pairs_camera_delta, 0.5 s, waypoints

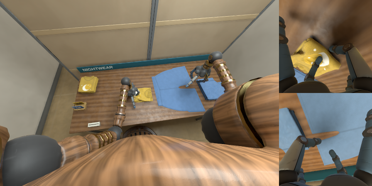R 564 -139 943, 0 45 89, -63 -69 35, 45, tips 0 -33 179, 146 0 157, 0 32 179, -146 0 158. L -64 25 1043, 18 43 89, -98 19 11, 40, tips 0 30 178, 146 0 158, 0 -29 179, -145 0 158. Base. Camera 969, 0 -45 -89

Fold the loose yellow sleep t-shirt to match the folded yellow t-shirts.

R: position x=+0 y=+0 z=-1 grip=+1 thumb thumb_x=+0 thumb_y=+0 thumb_z=+0 index index_x=+0 index_y=+0 index_z=+0 middle middle_x=+0 middle_y=+1 middle_z=+0 ring ring_x=+0 ring_y=+0 ring_z=+0 | L: position x=+1 y=+1 z=+2 grip=-1 thumb thumb_x=+0 thumb_y=-2 thumb_z=+0 index index_x=+0 index_y=+0 index_z=+0 middle middle_x=+0 middle_y=+1 middle_z=+0 ring ring_x=+0 ring_y=+0 ring_z=+0 | base forward=+0 left=+0 turn_left=+0.0
